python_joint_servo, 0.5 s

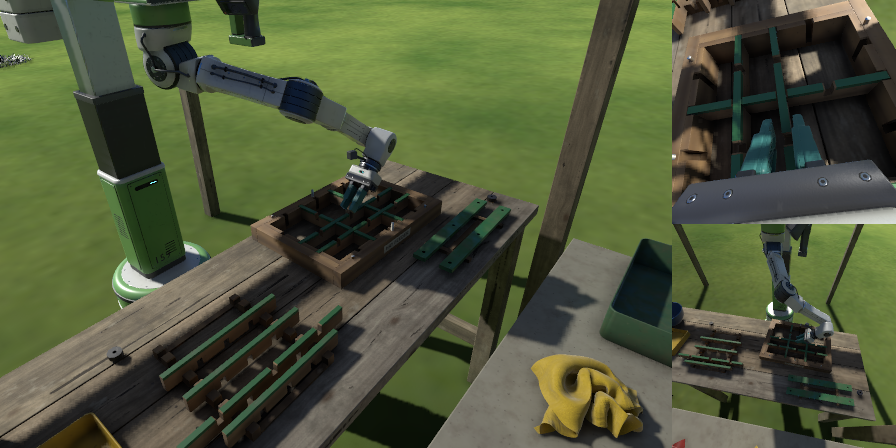R joints -16 81 -121 79 95 -103 10, 725 255 75, -3 -71 -70, -100 5 0, 24. Torso joints 552. Base. Camera 1451 -672 748, -55 65 -53, 77 63 -2
arm.servo_j([-0.278, 1.418, -2.120, 1.378, 1.650, -1.791, 0.168])
arm.gripper.move(0.024)
torso.move(0.552)
base.move(0.000, 0.000, 0.000)

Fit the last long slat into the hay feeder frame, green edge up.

arm.servo_j([-0.030, 1.548, -2.156, 1.626, 1.612, -1.777, 0.127])
torso.move(0.554)
